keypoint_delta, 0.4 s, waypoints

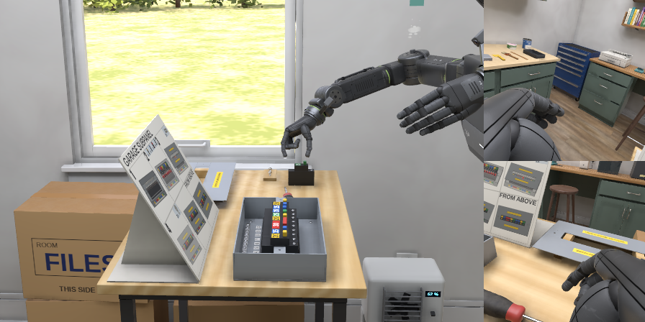R 145 502 1825, -3 84 -54, -100 0 6, 33, tips 13 8 104, 13 70 105, 5 36 62, -8 34 56, -18 33 50. L 289 240 1111, -67 59 45, 59 6 80, 81, tips 13 10 103, 18 -89 104, 3 -89 105, -11 -90 102, -24 -88 86. Base. Camera 619, 0 27 96, 100 1 0

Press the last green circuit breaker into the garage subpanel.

R523514612504499497495499498t500500500i501500500m500500500r500499499l500500500 L500500500 B500500500
